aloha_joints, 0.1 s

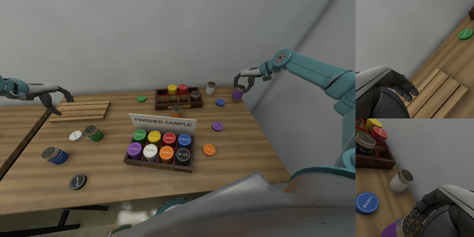R joints 72 74 -70 66 104 -50 -32, 536 -552 99, 0 0 -100, 96 27 0, 46, tips 15 16 124, 21 77 125, 4 77 125. L joints 94 46 -90 65 91 -50 -4, 657 316 143, 0 0 -100, -92 38 0, 65, tips 15 -7 125, 22 -87 125, 4 -86 125. Torso joints 307. Base. Head -20 51. Camera 139 -26 517, 58 -21 -78, -35 -94 0
[1.640, 0.799, -1.568, 1.141, 1.593, -0.875, -0.064, 0.67, 0.015, -0.007, 0.125, 0.022, -0.087, 0.125, 0.004, -0.086, 0.125, 1.259, 1.285, -1.222, 1.145, 1.821, -0.876, -0.562, 0.48, 0.015, 0.016, 0.124, 0.021, 0.077, 0.125, 0.004, 0.077, 0.125, 0.307, 0.000, 0.000, 0.000, -0.352, 0.898]

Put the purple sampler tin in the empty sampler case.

[1.639, 0.800, -1.568, 1.142, 1.593, -0.875, -0.064, 0.67, 0.015, -0.007, 0.125, 0.022, -0.087, 0.125, 0.004, -0.086, 0.125, 1.290, 1.294, -1.213, 1.173, 1.791, -0.911, -0.523, 0.32, 0.016, 0.024, 0.123, 0.021, 0.072, 0.124, 0.004, 0.076, 0.124, 0.307, 0.000, 0.000, 0.000, -0.352, 0.898]
